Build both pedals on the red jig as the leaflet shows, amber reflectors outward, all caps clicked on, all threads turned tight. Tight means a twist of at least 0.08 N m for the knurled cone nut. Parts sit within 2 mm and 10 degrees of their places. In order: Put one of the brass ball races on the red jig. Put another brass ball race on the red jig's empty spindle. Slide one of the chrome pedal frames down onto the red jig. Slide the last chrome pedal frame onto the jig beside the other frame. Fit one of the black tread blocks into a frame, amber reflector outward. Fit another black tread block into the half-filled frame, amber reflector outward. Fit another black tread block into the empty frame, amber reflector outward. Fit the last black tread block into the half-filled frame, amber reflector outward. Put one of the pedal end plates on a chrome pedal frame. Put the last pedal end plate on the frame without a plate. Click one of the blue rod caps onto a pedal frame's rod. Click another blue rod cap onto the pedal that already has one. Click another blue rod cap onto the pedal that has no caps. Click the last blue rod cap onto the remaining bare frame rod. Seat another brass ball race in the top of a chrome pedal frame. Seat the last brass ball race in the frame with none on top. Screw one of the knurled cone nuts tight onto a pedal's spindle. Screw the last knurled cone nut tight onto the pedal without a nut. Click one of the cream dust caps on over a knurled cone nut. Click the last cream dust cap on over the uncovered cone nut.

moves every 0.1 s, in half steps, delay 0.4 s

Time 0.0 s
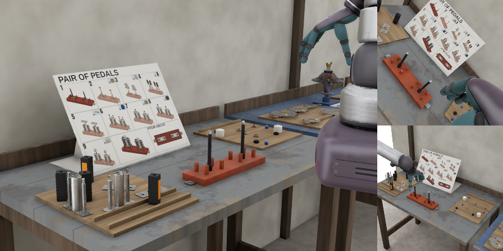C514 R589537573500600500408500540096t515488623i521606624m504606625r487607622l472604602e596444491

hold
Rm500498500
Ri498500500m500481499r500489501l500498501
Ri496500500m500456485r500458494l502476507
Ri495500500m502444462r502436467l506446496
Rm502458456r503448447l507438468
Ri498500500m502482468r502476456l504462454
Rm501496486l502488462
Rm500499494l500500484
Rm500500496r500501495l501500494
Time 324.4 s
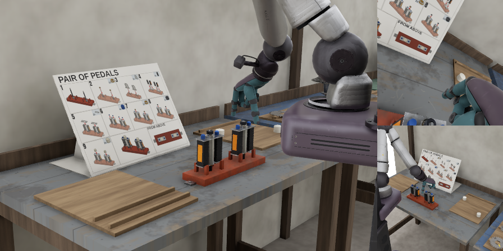C514 R540580598500600500450500587065t516492624i515600626m506544574r490540566l478539560e531459529

R481532628500492500500t500506500i500488500
R480542632499492502500t500504500i500495500
R480550630499492502500t500502500i500497500
R481552628499492502500
R481554628500490500500t500502500i500496500
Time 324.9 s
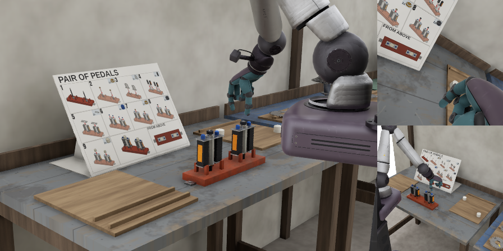C514 R537578614500600500448500586034t515513624i515581625m506544574r490540566l478539560e532460536

R479556627502490501500t501515497i502484497m500500498r500500498l501501498
R479556627502490501500t500505500i500495500m500500499r499500500l501500500
R480556623502492501500t500498500i500504500m500500501e505596589
R481550613502494501500m500500501r500500501l500500501e509590576
R484542597502496501500e510582564
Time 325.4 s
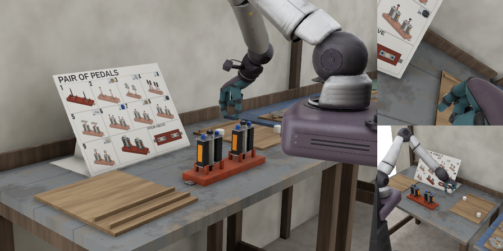C514 R533589641500600499443501582028t515516624i515575625m506544574r490540566l478539560e525477559

R487530573
R491520552
R495512532
R497506518
R500502508
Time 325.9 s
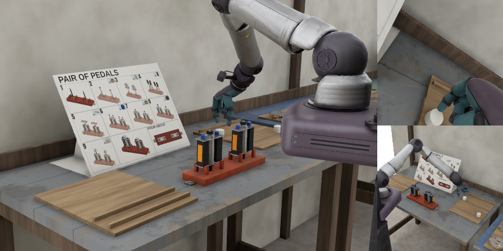C514 R529600666500600499439501579027t515517624i515576625m507544574r490540566l479539560e526496577

hold
hold
hold
R501498498
hold
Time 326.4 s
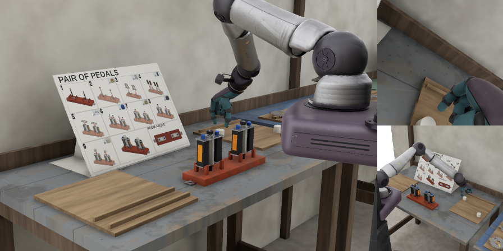C514 R528603672500600500439500579028t515517624i515576625m507544574r490540566l479539560e528502582

R499498498
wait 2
R499510498
R499524496500498500500
R499534496
R499532498
R501524498502500501500
R501516498
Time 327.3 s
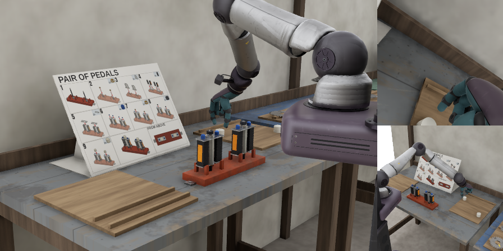C514 R527603672500600500439500579028t515517624i515576625m507544574r490540566l479539560e528502582

R501508498
hold
hold
hold
R502500499t500505500i500496500
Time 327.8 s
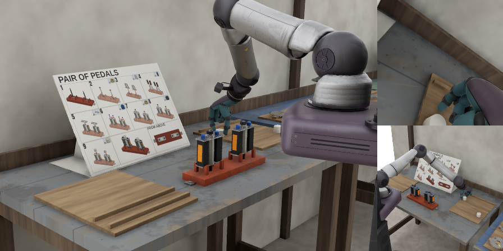C514 R527609672500600500438500578028t515517624i515576625m507544574r490540566l479539560e528506583

R502502499
hold
R502500499t500504500i500497500
Ri500497500
Rt500503500
Rt500503500i500497500
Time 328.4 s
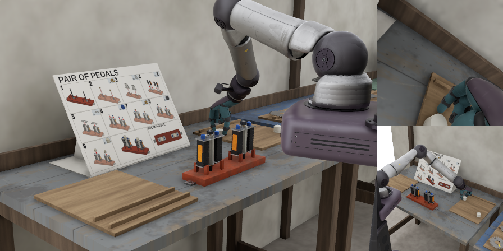C514 R527610672500600500438500578022t515521624i515573625m507544574r490540566l479539560e528506584

Rt500503500
Rt500503500i500497500
Rt500503500i500497500
Rt500502500i500498500
R501496498t500506499i500495499m500500497r500500498l500500498
R501490498r500500497
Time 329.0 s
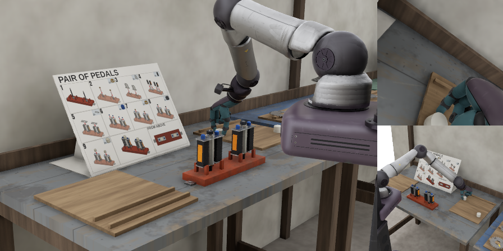C514 R527610672500600500438500578016t515525624i516569625m507544574r490540566l479539560e528506584

R501480496t500507498i501493498m500500497l501500497
R503468488i501492498m500500497r500500497
R505456475m500500497r500500497l501501498e488466476
R509442448500498500500t500507499m500500497l500500498
R513434420500496500500m500500497r500500497l500500498
R518430399500492500500t501508499m500500497l500500498
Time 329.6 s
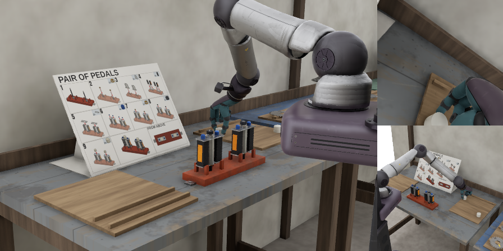C514 R527609672500600500438500578013t515527624i515567625m507544571r490540563l479539557e528506584

R518432382500490500500t501509498i501492498m500500497r500501497l500501498
R520436377498490499500t501510497i501491498m500500497l500501498e497410424
R521438373498490499500m500501498l500501498e501414419
R521440373498490499500m500501498r499501499
R522442371498490499500t500509498i501490498r499501499l500501499
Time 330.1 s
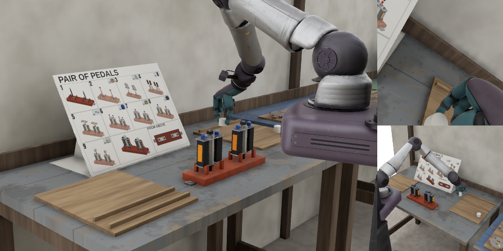C514 R530596658500600501436499577013t515527624i515567625m507544566r491540559l479540554e526493575

R524444371498490499500
R524448371498490499500
R524452369498488499500r500501499e544422409
R524456371498490499500e551426407
R521466381498492499500
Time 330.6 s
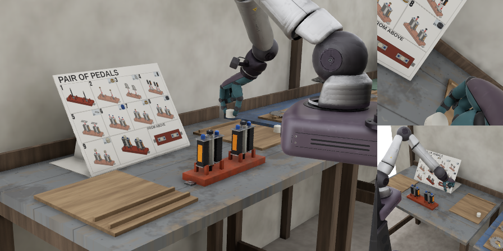C514 R534584632500600501431499572013t515528624i515567625m507545563r490541557l478541552e527474558

R518480397
R514498425
R510510453
R505516476
R503514490
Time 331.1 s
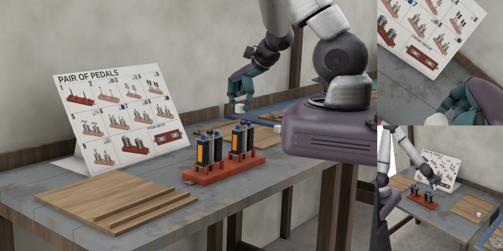C514 R538575608500600501427500568014t515527624i515567625m507545563r490542556l478542551e537458539

R503510497
hold
hold
hold
hold
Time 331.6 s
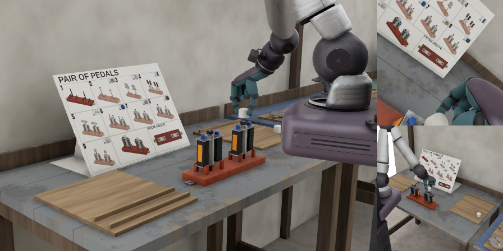C514 R539576598500600500426500567014t515527624i515567625m507545563r490542556l478542551e540455534

hold
R502500501
R501500502
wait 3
R501502496
R501506496501498502500
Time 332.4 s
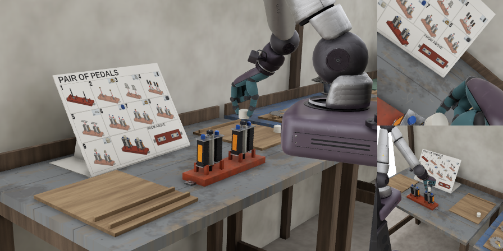C514 R540577598500600500426500567014t515527624i515567625m507545563r490542556l478542551e539455535

R501508496
R502508499
R502508499
R502512499
R502514499
R502516501
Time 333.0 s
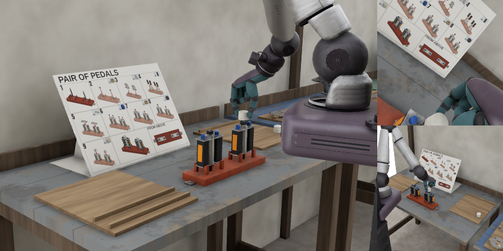C514 R539578598499600500425499567014t515527624i515567625m507545563r490542556l478542551e538456536

R500516500
R500516500
R501514498
R502510499
R504508499
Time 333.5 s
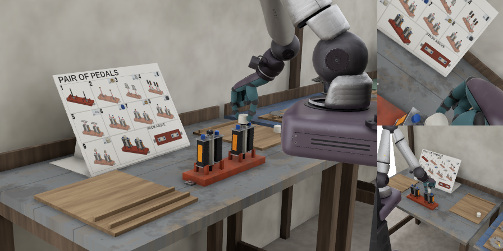C514 R540581598499600500425499566014t515527624i515567625m507545563r490542556l478542551e536458538

R502506501
hold
hold
hold
R502500499t500505499i501495499
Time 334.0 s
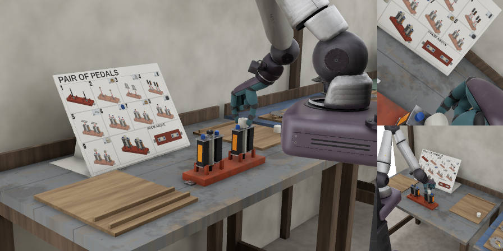C514 R539583598499600500425499566014t515527624i515567625m507545563r490542556l478542551e533461541

R502496499t501500500i500499500
R502492499t500498500i500502500
R502486499t500496500i500504500
R502480501
R502476501t500497500m500500501r500500501
R502476501m500499505r500498503l500500503
R501478498i500501500m500498507r500498506l501498505
Rm500498508r500499504l500499503
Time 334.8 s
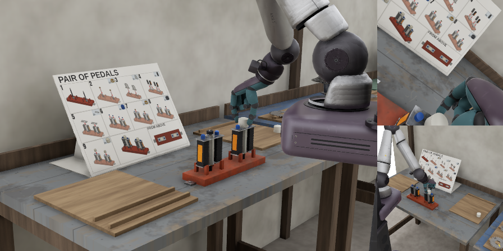C514 R539583598499600500425499566017t515525624i515569625m507545563r490542556l478542551e533460540

R502492499t500499500m500500506r500500503l501498505
Rm499501504r500500502
R502498501m500500502r500500502
Rm500500502r500500502l500500502
Rm500500501r500500502
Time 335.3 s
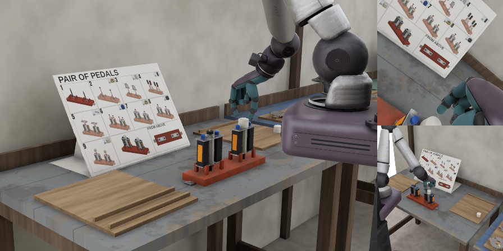C514 R539578598499600500425499566020t515522624i515572625m507543569r490540561l478540555e538456536

Rt500512500i500489500r500500503
R502496501r500500502
R502498501500502500500t500511500i501488500
R502500501t501505498i501493498
R502502501t503523491i505476490m500500498r500500498l500500498
R502502501t501506498i501493498m500501500r500500499l500500499
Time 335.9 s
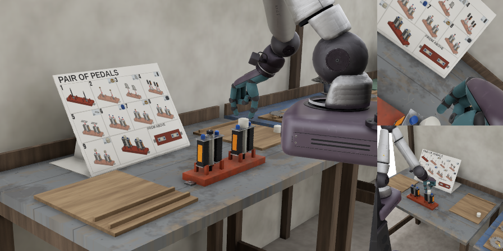C514 R539578598499600500425499566021t515522624i515572625m506543574r490540565l479539560e538456536

Rt502521491i501480490m500500498r500500498l500500498
R501500502t501511496i495490496m500500497r500500497l501501497
R501500502499500498500t500492503i496508503m500500501r500500501l501500501
Rt502494502i499506502m500500501r500500501l501500501
R502502501i499506502m500500503r500500503l500499502
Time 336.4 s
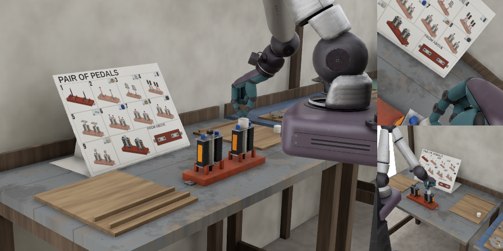C514 R539578598499600500426499567000t516542621i523550622m506543573r490540565l478539559e538456536

R502504499t500497501i499504501l500500501
R502508499
R504510499
R504512499
R505514497t500501500i500499500
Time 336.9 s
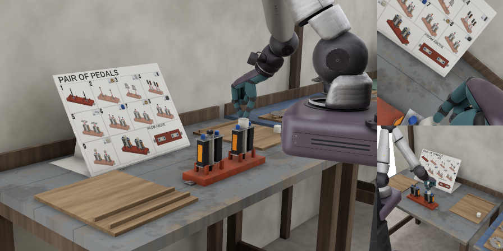C514 R539578598500600500426501567000t515536623i516556624m506544573r490540565l479539559e538456536

R506518495500500500500t501510497i501492497m500500498r500500498l500500499
R506522495t502518493i503483493m500500497r500500497l500500497
R506528495t503524491i504478491m500500497
R506532495t504526490i505475489m500500497r500500497
R507532496t503526489i505474488m500500497r500500497l501501498
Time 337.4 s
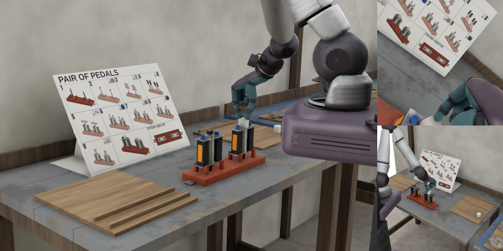C514 R539579598500600500426500567002t515534624i516558625m506544574r490540566l479539559e536457537

Rt503525489i505475488m500500497l501501498
Rt503522491i504478490m500500497r500500497l501501498
Rt502518493i503481492m500500497l500500498
Rt502517494i503482493m500500497r500501497l500500498
Rt502515495i503484494m500500497l500500498
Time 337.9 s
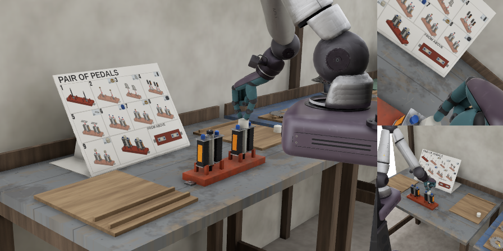C514 R540579598499600501426498567000t515536624i516558625m506544570r490540562l479540556e536458538

Rt502514495i503485494
R506526495t501506498i501492497m500500501r500500501l500500501
R506516495t500492501i499507500m500499505
R506506495t500481501i499517500r500500505l500499505
R507494498t500478502i499519501m500498505r500499504l500499504
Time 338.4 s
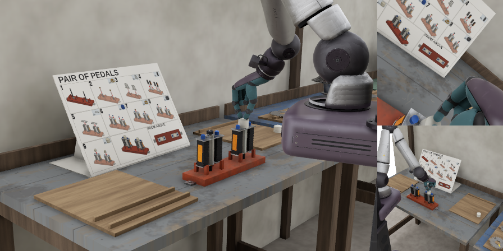C514 R540579598498600501426498567000t515537623i516557625m507544566r490541558l479540553e536458538

R508482507i499521502m500499504
R512470522t499494500i499508500m500501504r500500502l500500502
R524478551t500499500i500501500r500500502
R537492578t500501500i500497500l500500502
R549510602r500500502e474550595
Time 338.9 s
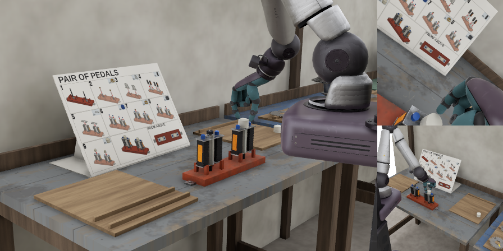C514 R540580598500600500426500567023t515520625i515574625m507542571r490540562l478539557e537457538

R554522614l501500501e475564612
R556530619e483572620
R558534620e498572618
R558536620e510574615
R556538619e520576608
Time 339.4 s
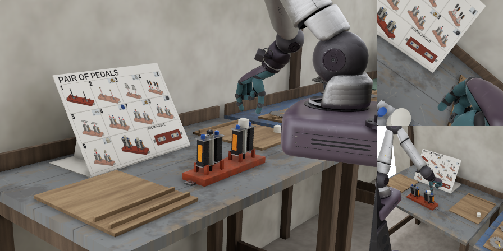C514 R546577611500600500426500567028t515517625i515577625m507544574r491540565l478539559e537459545

R557538617e528576602
R555540617e536578596
R555540617e542578592
R555540617502500501500e548580585
R555540617e553584580
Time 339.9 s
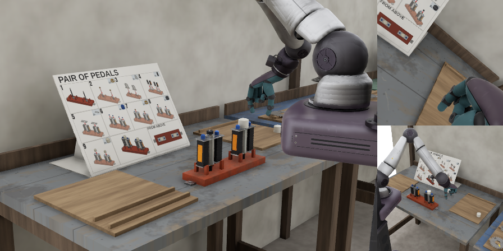C514 R558584637500600499426501567028t515517625i515576625m507544574r491540566l479539559e536474569

R555540617e561586575
R555538617e567588570
R554538614e573590563
R550534600e572584553
R541528585e567574541
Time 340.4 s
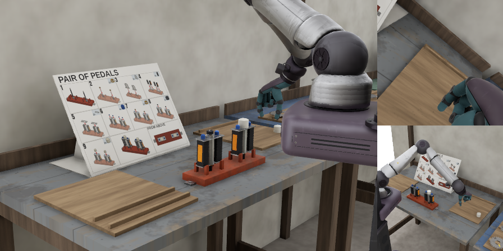C514 R569593662500600499426501567028t515517625i515576625m507544574r491540566l479539559e545491588

R529518563e552556528
R520512544
R513506527502500501500
R508504515
R504500507
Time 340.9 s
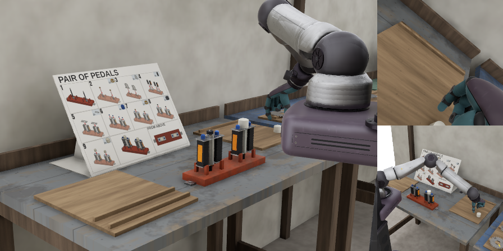C514 R579601683500600499426501567028t515517625i515576625m507544574r491540566l479539559e560509601

hold
hold
hold
hold
hold
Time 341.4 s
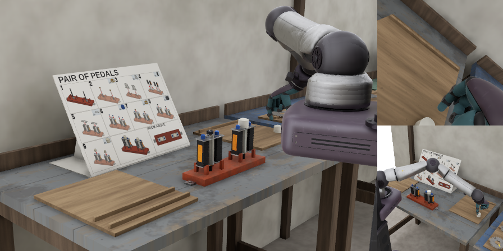C514 R582603689500600499426500567028t515517625i515576625m507544574r491540566l479539559e566515604

hold
R501498496
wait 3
R499512496
R498524493502500501500
R498534491
R500532494
R499524496
R499518498
hold
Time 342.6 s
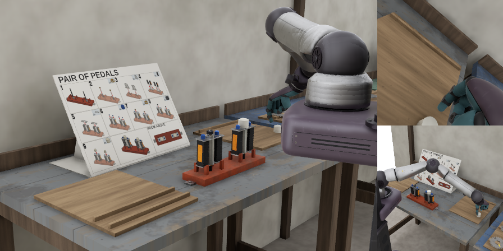C514 R581604689500600500426500567028t515517625i515576625m507544574r491540566l479539559e566516604

hold
hold
hold
R501500498t500505500i500495500
hold
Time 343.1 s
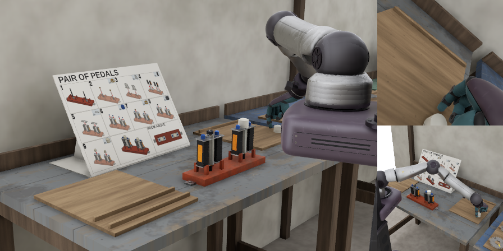C514 R581610689500600500426499567028t515517625i515576625m507544574r491540566l479539559e566518604

Rt500505500i500495500
Rt500505500i500495500
Rt500505500i500495500
Rt500505500i500495500
Rt500505500i500495500
Rt500503499i500498499
Rt500507498i501494498m500500498r500500499l500500499
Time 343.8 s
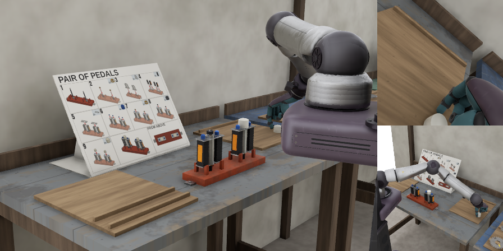C514 R581610689500600500426499567020t515522625i515571625m507544574r491540566l479539559e566519604

Rt500509497i501491497m500500497r500500497l500500497
Ri501491498m500500497
Rt501509498m500500497r500500497
R501490496m500500497r499500497l501501498
R499482496i501491498m500500497l501501498
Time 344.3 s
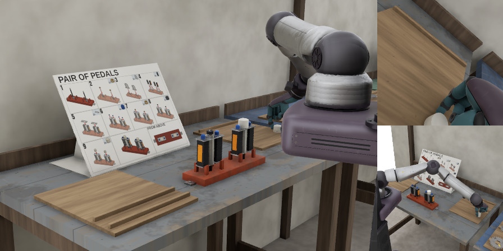C514 R581610689500600500426499567014t515527624i515567625m507544573r491540565l479539559e566519604

R489474486t501509498m500500497r500500497l500501498
R476470474m500500497r500501497l500500498e462470487
R453464455m500500497l500500498
R431460436
R416458419m500500497r500501498l500501498
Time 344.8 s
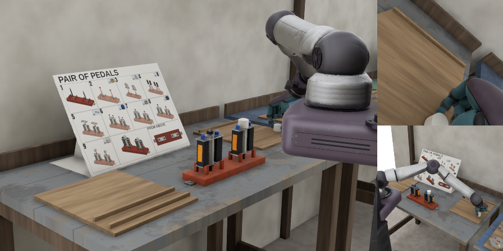C514 R581609689500600500426499567013t515527624i515567625m507544569r490540561l479540555e566518604

R410458409e411420440
R408458402e414422433
R412458397m500501499r499501499l500501499e420424426
R415460393e428424420
R417460392
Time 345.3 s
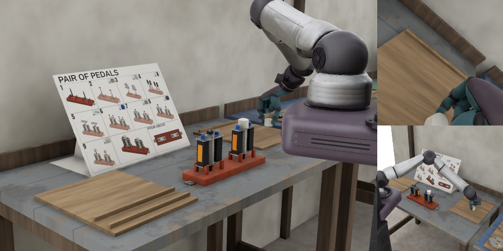C514 R569601677500600501426499567013t515527624i515567625m507544564r490541557l478541552e554506599

R420462389
R423462387
R426462384e459430400
R428464383e466434396
R433464380e474434392
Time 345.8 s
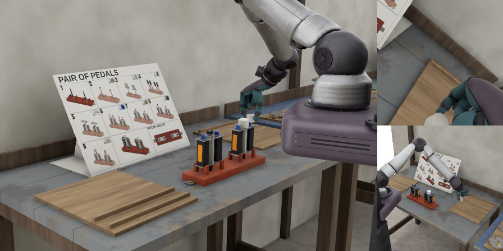C514 R550593656500600501426499567014t515527624i515567625m507545562r489542556l478542551e537490583

R436464379
R441464376
R445466375
R450468373
R453470371
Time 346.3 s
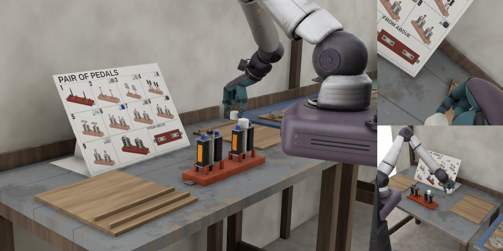C514 R536586634500600501426499567014t515527624i515567625m507545562r489542556l478542551e529475562

R455470370
R460472369
R464474368
R468480369
R474488377
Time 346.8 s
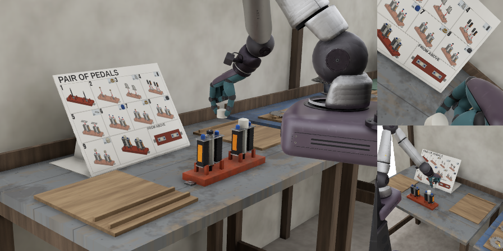C514 R523578605499600501426499567014t515527624i515567625m507545562r489542556l478542551e532460538

R481496394498500499500
R488504421
R492512450
R497514474
R500514492
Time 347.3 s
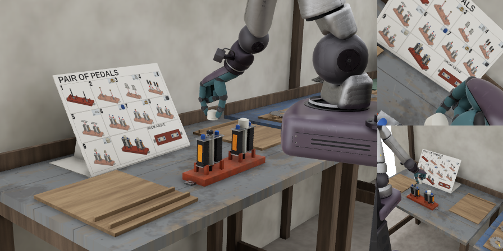C514 R516574581499600501426499567014t515527624i515567625m507545562r489542556l478542551e548449517

hold
R502504501
hold
hold
hold
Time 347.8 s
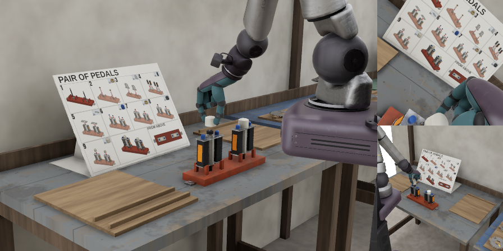C514 R515576570500600500426500567014t515527624i515567625m507545562r489542556l478542551e548449509

hold
R501500502
R503502503
hold
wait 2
R500502500
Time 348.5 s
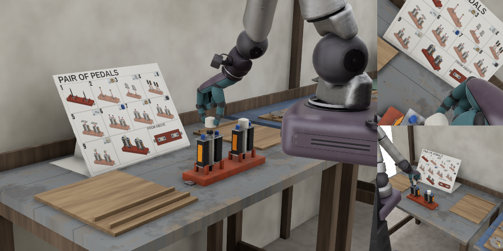C514 R515577570500600500426500567014t515527624i515567625m507545562r489542556l478542551e547450509

R500504500
R498506499
R500508500
R502510501
R501512502
R502514501
